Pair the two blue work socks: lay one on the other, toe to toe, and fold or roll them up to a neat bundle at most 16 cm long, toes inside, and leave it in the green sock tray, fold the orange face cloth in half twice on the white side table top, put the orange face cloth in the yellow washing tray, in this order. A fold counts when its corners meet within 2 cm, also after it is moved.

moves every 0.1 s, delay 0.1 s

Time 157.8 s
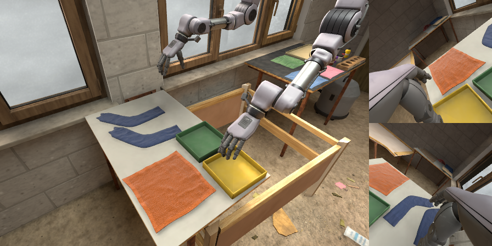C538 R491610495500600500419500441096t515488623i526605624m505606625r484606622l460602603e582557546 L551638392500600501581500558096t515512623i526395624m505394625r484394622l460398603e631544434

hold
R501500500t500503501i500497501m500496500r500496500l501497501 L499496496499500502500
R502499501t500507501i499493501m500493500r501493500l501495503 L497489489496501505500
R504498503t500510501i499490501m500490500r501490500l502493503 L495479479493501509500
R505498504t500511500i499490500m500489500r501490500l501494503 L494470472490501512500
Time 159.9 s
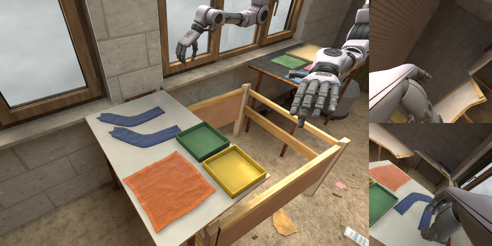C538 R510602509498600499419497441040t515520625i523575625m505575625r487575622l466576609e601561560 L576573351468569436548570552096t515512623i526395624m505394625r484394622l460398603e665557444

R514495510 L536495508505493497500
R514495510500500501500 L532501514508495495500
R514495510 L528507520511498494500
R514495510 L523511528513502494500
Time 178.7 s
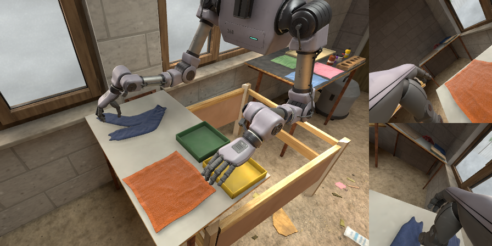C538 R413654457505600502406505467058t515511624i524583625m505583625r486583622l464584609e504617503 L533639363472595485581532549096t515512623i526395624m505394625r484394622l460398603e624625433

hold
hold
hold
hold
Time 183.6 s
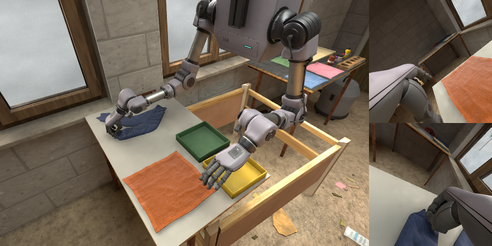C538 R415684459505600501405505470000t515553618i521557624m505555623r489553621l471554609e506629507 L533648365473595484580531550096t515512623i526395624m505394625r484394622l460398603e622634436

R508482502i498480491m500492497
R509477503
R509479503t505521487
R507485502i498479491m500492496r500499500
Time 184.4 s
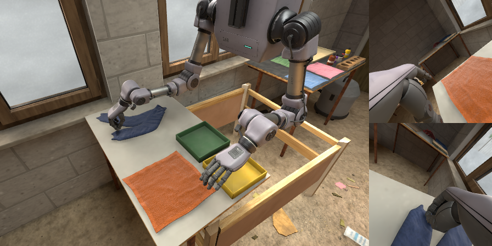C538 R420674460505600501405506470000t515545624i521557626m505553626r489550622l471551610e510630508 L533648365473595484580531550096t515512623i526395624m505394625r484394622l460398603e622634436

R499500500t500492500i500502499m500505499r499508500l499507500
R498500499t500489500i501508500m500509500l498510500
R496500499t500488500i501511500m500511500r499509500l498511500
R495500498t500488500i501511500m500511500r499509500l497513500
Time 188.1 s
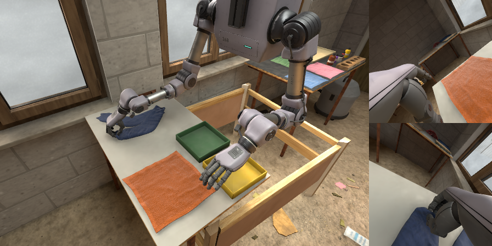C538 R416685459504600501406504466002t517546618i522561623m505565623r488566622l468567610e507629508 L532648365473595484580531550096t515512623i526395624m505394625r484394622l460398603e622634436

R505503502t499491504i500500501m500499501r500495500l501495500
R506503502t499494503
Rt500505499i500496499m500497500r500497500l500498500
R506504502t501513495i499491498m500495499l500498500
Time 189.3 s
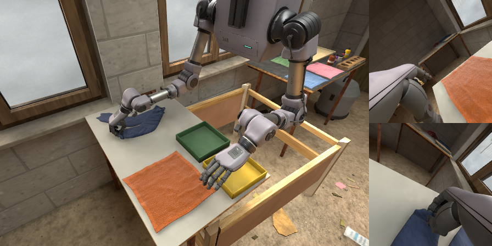C538 R419684460504600501406504466000t515548619i522559625m505558624r488556622l470557610e510631509 L532648365473595484580531550096t515512623i526395624m505394625r484394622l460398603e622634436

Rt505525485i498479491r500498500
Ri498478491m500490496r500498500l500498500
Rt505526485r500498500
hold
R506501502i498477490m500490495
R508495503m500489495r500499500l500499500
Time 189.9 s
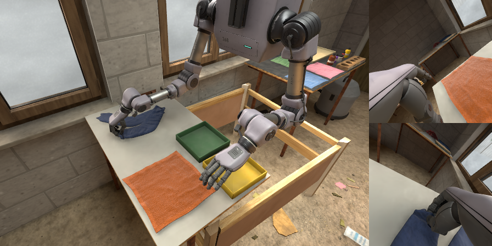C538 R419684460504600501406504466000t515548620i522559625m505558625r489553622l470555610e510631509 L532648365473595484580531550096t515512623i526395624m505394625r484394622l460398603e622634436

R510486503t505527484
R509478503
R508478503r500499500
R507483503l500499500
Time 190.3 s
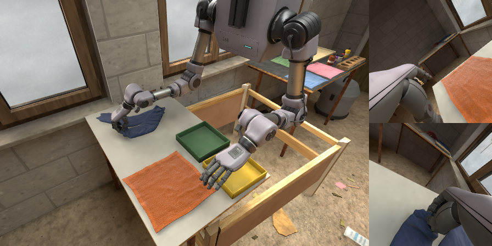C538 R423678461504600502406505466000t515548620i522559625m505558625r489553622l471554610e513632510 L533648365473595484580531550096t515512623i526395624m505394625r484394622l460398603e622634436

R505490502
hold
R500499500
hold
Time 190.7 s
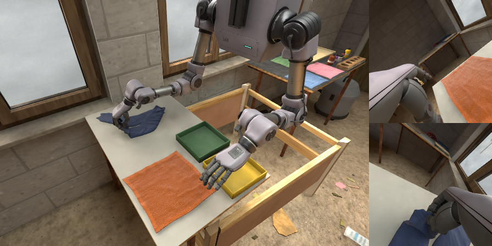C538 R425674462505600502406505466000t515548620i522559625m505558625r489552622l471553610e515632511 L533648365473595484580531550096t515512623i526395624m505394625r484394622l460398603e622634436

hold
R500493502500502500500m500488495
R500482506500505501500
R499468512500509501500i498476490
R499458516500512501500
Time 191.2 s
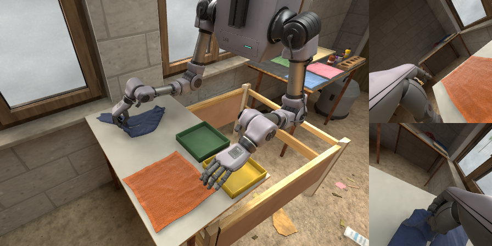C538 R425669464504600501404504471000t515548620i522559625m505557625r489552622l471553610e515632511 L533648365473595484580531550096t515512623i526395624m505394625r484394622l460398603e622634436

R500451519500514502500t505528483i498476489r500499500
R501449520500515502500i498476489l500499500
R504450522499515503500
R508450524497516504500t506529483
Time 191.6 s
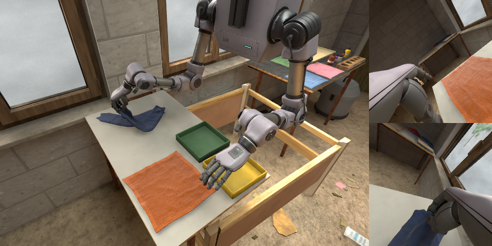C538 R425651471502600500401502488000t515547621i521558626m505557625r489551622l471553610e514632511 L533648365473595484580531550096t515512623i526395624m505394625r484394622l460398603e622634436

R513455525495516504500
R517457527493516506500
R520460527492515507500t506529482i498475489m500487494r500499500
R523463528492515507500
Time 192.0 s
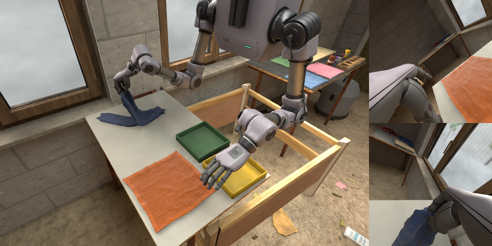C538 R430630482492599492401493514000t515548621i521559626m505557625r489551622l471552610e516633513 L533648365473595484580531550096t515512623i526395624m505394625r484394622l460398603e622634436

R517474522494514505500
R506490513497511501500
R492510501502507497500l500499500
R480526492506503493500
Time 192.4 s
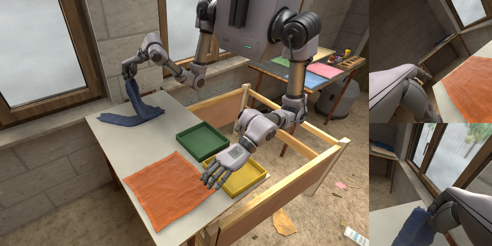C538 R435621490485598487406490532000t514548621i521558626m505557626r489550622l471552610e518633513 L533648365473595484580531550096t515512623i526395624m505394625r484394622l460398603e622634436

R474536488508501491500
R472537488508500491500
R471537493506500493500
R469537500504500496500
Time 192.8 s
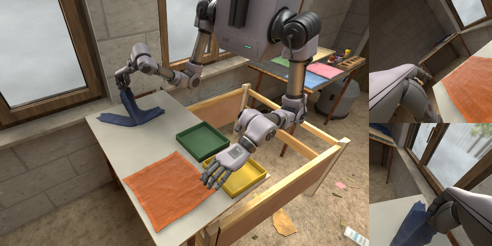C538 R425636485497600498406498533000t514548621i521558626m505557626r489550622l471551610e509631512 L533648365473595484580531550096t515512623i526395624m505394625r484394622l460398603e622634436

R466537507502500498500
R465534512
R464534514
R465534515
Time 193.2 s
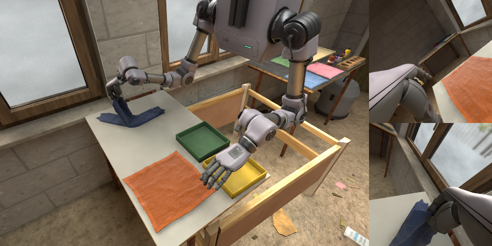C538 R411651489501600501406500533000t514548621i521558626m505557626r489550622l471551610e500629519 L533648365473595484580531550096t515512623i526395624m505394625r484394622l460398603e622634436

R466534514
R467532514
R469531514
R471529514
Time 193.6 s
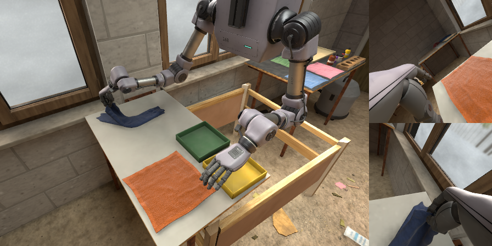C538 R396665495501600501406501533000t514547621i521558626m505557626r489550622l471551610e492625522 L533648365473595484580531550096t515512623i526395624m505394625r484394622l460398603e622634436

R473528513
R477524510
R481520507
R485516505
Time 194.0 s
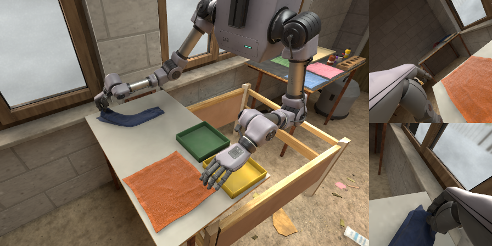C538 R386677500501600500406501533000t514547621i521558626m505557626r489550622l471551610e485620520 L533648365473595484580531550096t515512623i526395624m505394625r484394622l460398603e622634436

R490510503
hold
hold
hold
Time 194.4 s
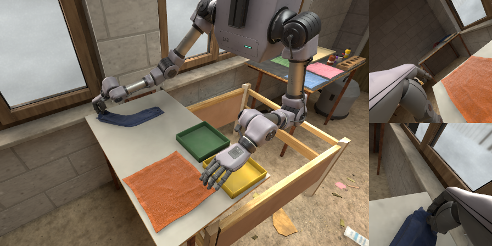C538 R382680501500600500406500533000t514547621i521558626m505557626r489550622l471551610e482618519 L533648365473595484580531550096t515512623i526395624m505394625r484394622l460398603e622634436

hold
hold
Rt505523487i498481491m500491495r500503500l499504500
Rt502498499i500500498m500507499r499516501l497514502
Rt501470504i502519500m500517500r498526501l495525501
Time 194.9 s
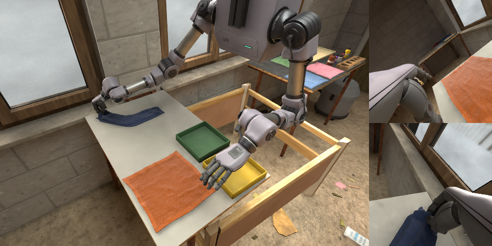C538 R382680501500600500406500533000t514548621i521559626m505558625r489552622l471553610e482619519 L533648365473595484580531550096t515512623i526395624m505394625r484394622l460398603e622634436

Rt500461504i502524500m500522500r498526500l495526500
Rt500465503i502524500m500517501
Rt500484500i501511499m500512500r499510499l498510498
Rl499505499
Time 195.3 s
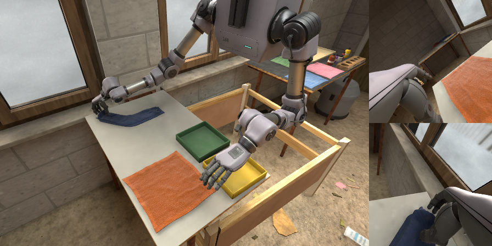C538 R382680501500600500406500533056t515511625i524583626m505580626r486580623l465581610e482619519 L533648365473595484580531550096t515512623i526395624m505394625r484394622l460398603e622634436

Rr500503499
hold
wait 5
R500498500
R499495500
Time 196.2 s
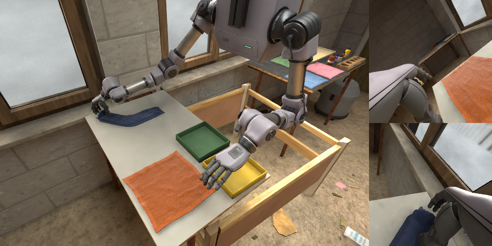C538 R382680501500600500406500533061t515509625i524585625m505584625r486584621l464585610e482619519 L533648365473595484580531550096t515512623i526395624m505394625r484394622l460398603e622634436

R499490501
R498485501
R496485501499500499500
R493488502499499497500
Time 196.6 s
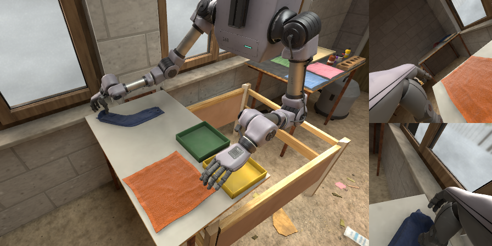C538 R382675501500600500406500533061t515509625i524585625m505584625r486584621l464585610e482618520 L533648365473595484580531550096t515512623i526395624m505394625r484394622l460398603e622634436

R492494502499499496500
R494501501499500497500
R497504501499500498500
hold
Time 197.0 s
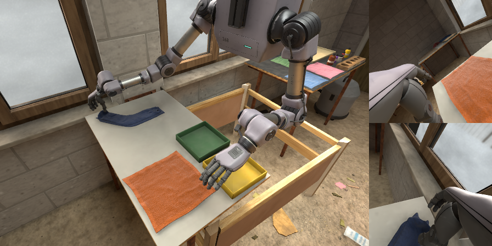C538 R379674502505600499405505532061t515509625i524585625m505584625r486584621l464585610e479616519 L532648365473595484580531550096t515512623i526395624m505394625r484394622l460398603e622634436

hold
hold
R501501499r500501500
R504507498500501499500t500497500i500503500m500503500r500503500l500501500
R507513497
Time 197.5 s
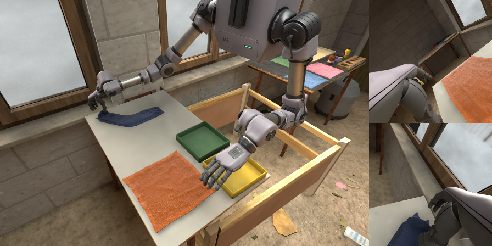C538 R379675502505600498405505532061t515509625i524585625m505584625r486585621l464585610e478615518 L533648365473595484580531550096t515512623i526395624m505394625r484394622l460398603e622634436

R506518497499500499500t500498500l500502500
R504522499r500501500
R501518500l500501500
R501512500t500501500i500497500m500498500r500498500l500498500
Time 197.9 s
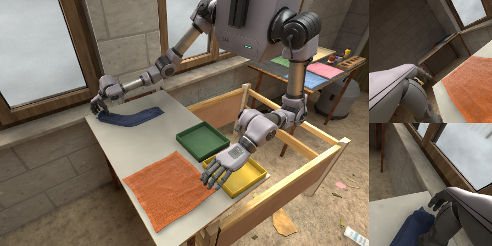C538 R382683501507600497406507532066t515506625i524587625m505587625r486587622l464587610e478615516 L533648365473595484580531550096t515512623i526395624m505394625r484394622l460398603e622634436

R501506500t500503500m500499500r500496500l501496500
R504505499t501514499i499492500m500497500r501494500l501494500
Rt501527496i499486499m500494499r500495500
R506505498t502531494i499483498m500490499r500495500l501496500
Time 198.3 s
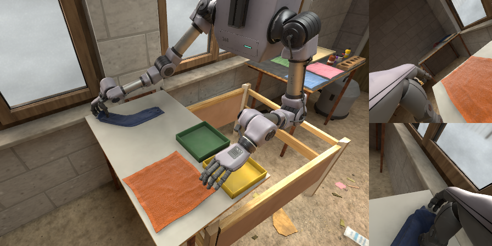C538 R381684501505600498406506532055t515514624i524583625m505585625r486582622l465582610e479615516 L532648365473595484580531550096t515512623i526395624m505394625r484394622l460398603e622634436

R506505499t503533490i498478496m500486498r501493500l501494500
R505504500t502524492i498481497m500486499r501491500l502492500
R505503500t501510497i499489498m500489499r501490500l502490500
R504502499t500500501i500494499m500494500r501491500l502492500
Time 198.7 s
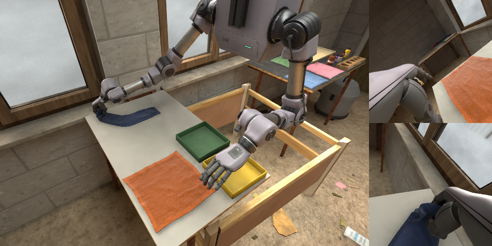C538 R382685501506600498406506532005t517546617i522563623m505569623r487574622l466574610e480616517 L533648365473595484580531550096t515512623i526395624m505394625r484394622l460398603e622634436

R504502499t499495503i500498500m500498501r500496500l501496500
R504502499t498482506i501507502m500503502r500499500
R505502499t498481506i500506502m500502502l500501500
R505503499t498487504i500504502r500498500l501498500
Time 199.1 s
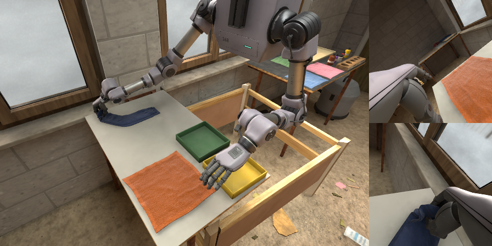C538 R383684500506600497406506532015t516537622i522565624m505567624r487568622l467568610e481617517 L532648365473595484580531550096t515512623i526395624m505394625r484394622l460398603e622634436

R505504499t499495502i500499501m500497501r500497500
R506504499t501510497i500496499m500497499r500496500l501496500
Rt502526491i499488496m500493498r500496500l501497500
R506504499t505537482i498481493m500490496l501497500
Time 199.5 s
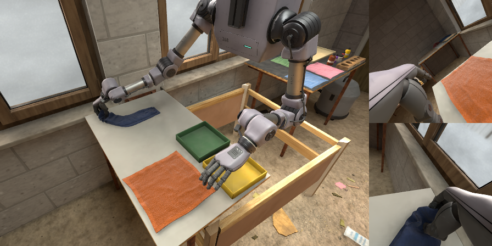C538 R384684500506600497406507532019t515532623i522566625m505566625r488565622l468566610e481618518 L532648365473595484580531550096t515512623i526395624m505394625r484394622l460398603e622634436

R504503500t504529485r500498500
R504502500i499484494m500493497r500497500l500498500
R504503499i499483494m500492498l500498500
R505503499t504522487i498482493m500492497r500497500l501497500
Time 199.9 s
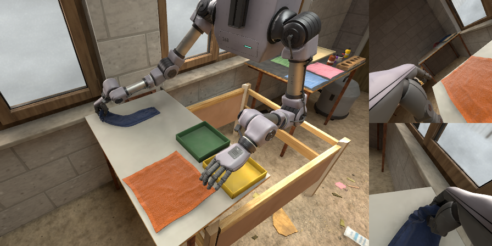C538 R385684500506600497406506532000t516548619i522562624m505562623r488562622l469562610e483619518 L532648365473595484580531550096t515512623i526395624m505394625r484394622l460398603e622634436

R505503499t504523487i498481493m500491497
R505503499i498480493r500497500
Rm500491497l500499500
Rt504523486i498479492m500490496l500498500
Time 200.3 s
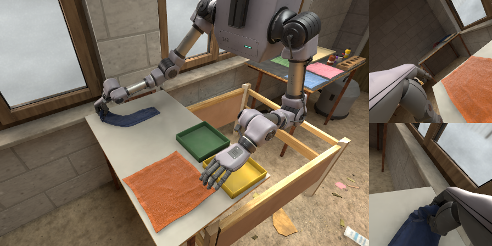C538 R386684500506600497406506532000t516549619i522562625m505561624r488559622l469560610e483619518 L532648365473595484580531550096t515512623i526395624m505394625r484394622l460398603e622634436

Rt504524486r500498500
Rm500490496
Ri498479492
R504503500i498478491l500499500
R506498499t504525485m500489495r500498499
R509492498
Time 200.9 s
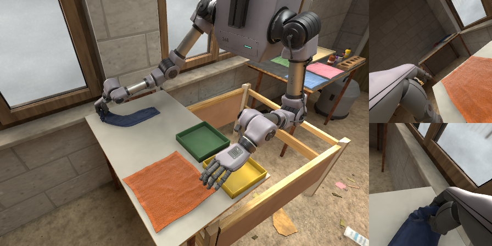C538 R387684499506600497406507532000t516549620i522562625m505561625r488557622l470557610e484620519 L532648365473595484580531550096t515512623i526395624m505394625r484394622l460398603e622634436

R510483497
R510478497
R509479497
R507485497
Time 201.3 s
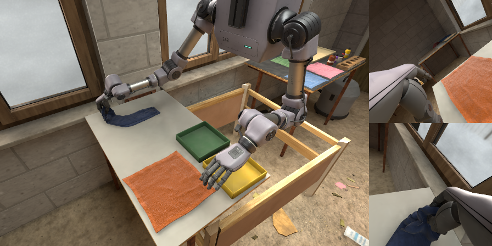C538 R391676498506600497406507532000t515549620i522562625m505561625r488556621l470557610e488623522 L533648365473595484580531550096t515512623i526395624m505394625r484394622l460398603e622634436

R504492498
hold
hold
hold
hold
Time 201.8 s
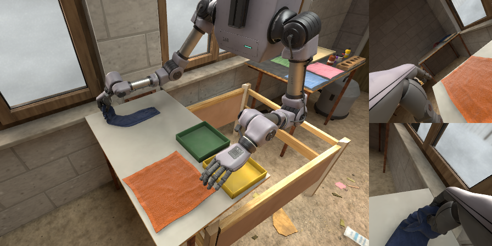C538 R392674498507600497406507532000t515549620i522562625m505561625r488556621l470557610e488623522 L533648365473595484580531550096t515512623i526395624m505394625r484394622l460398603e622634436

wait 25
R503492503501497502500
R508483506501494505500
R515475509501490508500
R520472509501487510500
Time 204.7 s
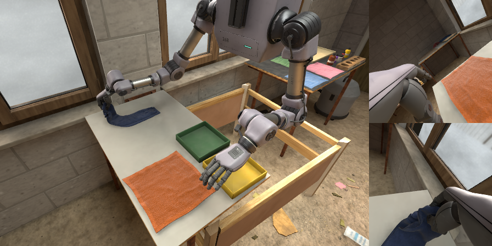C538 R393670499503600499404503528000t515549620i522562625m505561625r488556621l470557610e491625526 L532648364473595484580531550096t515512623i526395624m505394625r484394622l460398603e622634436

R522477506501484509500
R522486502500482507500i498477491
R522495499499482505500
R523500496499482505500l500499500
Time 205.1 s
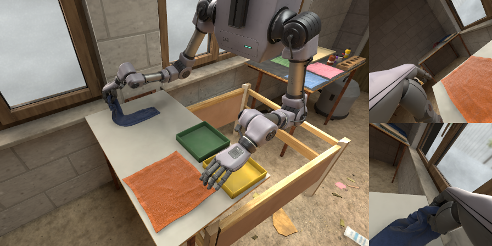C538 R403661501489599499401489503000t515549620i522562625m505561625r488556621l470557610e504630543 L533648365473595485580531550096t515512623i526395624m505394625r484394622l460398603e622634436

R525503495499482505500m500488495
R526504494499482504500t505525484r500499500
R527505494499482504500
R527505494499482504500i498477490
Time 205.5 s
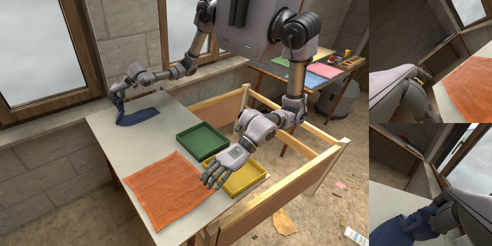C538 R413662499483598494404483477000t515549620i522561625m505560625r489555621l470556610e513630553 L533648365473595484580531550096t515512623i526395624m505394625r484394622l460398603e622634436

R526505495499482504500
R525506496499482504500t505526484
R524509500499485504500
R524512504498490504500l500499500
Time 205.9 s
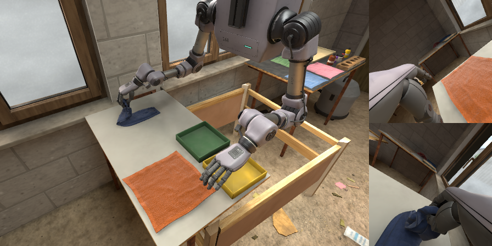C538 R424664496479597489415476454000t516549620i522562625m505560625r489555621l470556610e521629563 L533648365473595484580531550096t515512623i526395624m505394625r484394622l460398603e622634436

R525516507497495504500
R526519511497498504500
R525521513497499504500
R523521515497500504500
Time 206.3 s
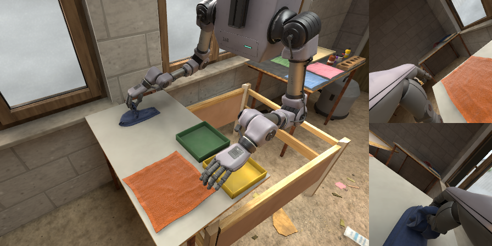C538 R435671500474595484420469449000t516549620i522562625m505560625r489555621l470555610e533627569 L533648365473595484580531550096t515512623i526395624m505394625r484394622l460398603e622634436

R520519513497500504500
R517516511498500503500
R510509506499500502500
hold
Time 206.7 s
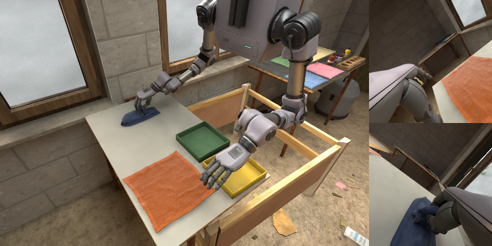C538 R442678504470593481421464450000t516549620i522562625m505560625r489555621l470555610e540625572 L533648365473595484580531550096t515512623i526395624m505394625r484394622l460398603e622634436

hold
hold
hold
hold
R502500502
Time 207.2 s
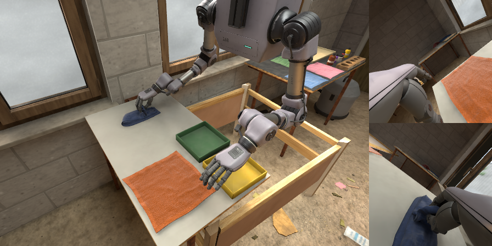C538 R443678505469593481422463450000t516549620i522562625m505560625r489555621l470555610e541625572 L533648365473595484580531550096t515512623i526395624m505394625r484394622l460398603e622634436

R504501503t503518490i499483493m500493497r500504501l499504500
R506501504t501493501i500500499m500507500r499511501l497515501
R505501504t499467505i502517500m500519500r498521501l496521501
R505501504t499461505i502522500r498524500l495522499
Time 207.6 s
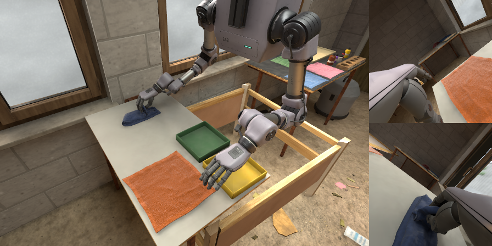C538 R444679506469593481422463450001t516547620i522562625m505563625r488562622l468565611e542624574 L533648365473595484580531550096t515512623i526395624m505394625r484394622l460398603e622634436

R505500504t499467502i502520500m500517500l497514499
R505492503500501499500t500485500i501508500m500508500r499509499l498508499
R503483502501501498500t500496500
R499472500502502496500
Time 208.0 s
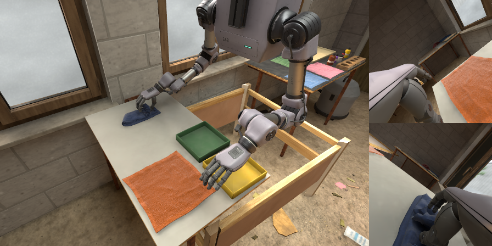C538 R446676508470593481421464451059t515510624i524584625m505583625r486583622l464583610e543621577 L533648365473595484580531550096t515512623i526395624m505394625r484394622l460398603e622634436

R494468497503505493500
R480476489505509488500
R466489480508511482500
R459497474509512479500
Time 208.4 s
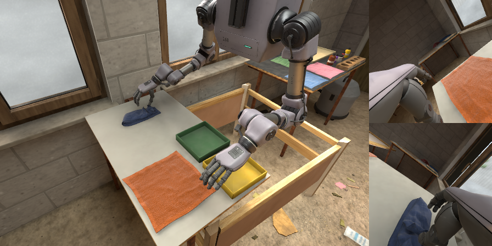C538 R441667506481598489412478457058t515510625i524583626m505583625r486584622l464584610e531626571 L533649365473595484580531550096t515512623i526395624m505394625r484394622l460398603e622634436

R458502473509512480500
R461510475508509485500
R465516478505506491500
R472518483503504495500
